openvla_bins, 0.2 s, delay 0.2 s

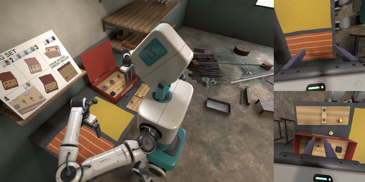R -69 -92 1318, 4 71 71, -58 59 -56, 39. L -279 234 898, -3 68 73, 88 36 -30, 128. Base. Camera 1039, 3 -68 -74

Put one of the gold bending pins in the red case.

134 155 109 131 126 131 79 128 128 128 128 128 128 255 128 128 128
